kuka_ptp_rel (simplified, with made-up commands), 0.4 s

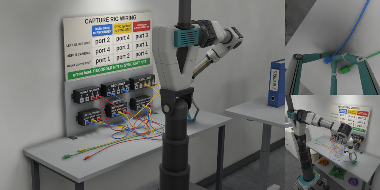R joints 61 79 -109 107 52 -62 28, 354 -570 15, -6 -30 -95, 94 31 -15, 7, tips 0 -16 198, 2 4 195, -5 8 196. Torso joints 486. Base. Camera -1193 1428 843, 68 -69 -26, -71 -70 1

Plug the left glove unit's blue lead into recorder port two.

PTP_REL {A1 2.01, A2 3.10, A3 2.22, A4 4.16, A5 1.59, A6 -4.01, A7 -1.78}
GRIP(0.0)
SET_thumb({thumb_x 0.0, thumb_y -4.2, thumb_z 1.5})
SET_index({index_x 4.9, index_y 3.3, index_z 3.1})
SET_middle({middle_x -5.4, middle_y 2.4, middle_z 3.7})
